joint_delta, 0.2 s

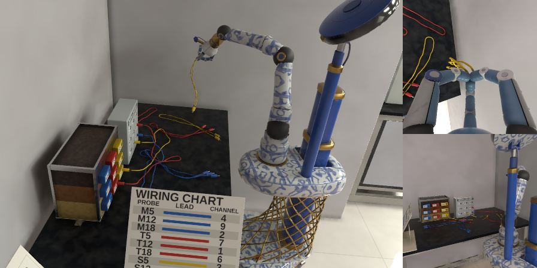R joints 111 17 75 83 145 -53 -83, 385 -471 362, 35 -59 -73, -69 -69 23, 0, tips 0 -8 133, 8 4 133, -6 5 132. Torso joints 468. Base. Camera 710 1411 990, -17 -85 -50, -99 15 7

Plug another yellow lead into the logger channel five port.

R521485538565498501615499t500507495i490495492m508495494
